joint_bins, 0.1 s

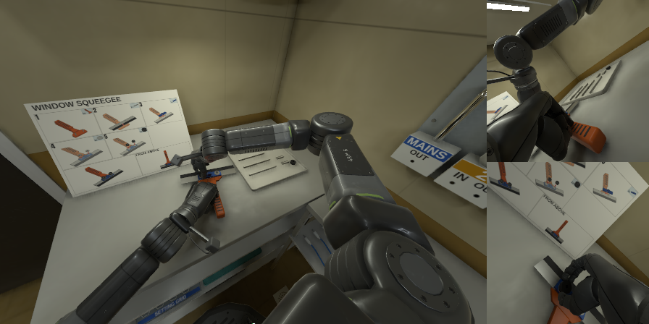R joints 99 53 -101 110 52 -65 72, 544 -229 837, -1 -1 -100, 100 -7 -1, 25, tips 16 28 124, 24 66 125, 6 69 125, -9 40 60, -22 39 54. L joints 48 7 -70 105 10 -40 32, 421 -219 831, 32 -52 -79, -41 68 -61, 0, tips 21 -44 80, 17 -51 125, 6 -44 74, -10 -40 66, -22 -39 60. Torso joints 208. Base. Head -39 36. Camera 123 -57 1300, 55 -50 -67, -62 -78 8

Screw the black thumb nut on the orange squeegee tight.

129 133 127 122 152 149 80 73 128 127 128 128 128 128 128 128 128 128 128 129 128 128 129 128 128 128 128 128 128 128 0 128 128 128 128 128 128 128 128 128 128 128 128 128 128 128 128 128 128 128 128 128
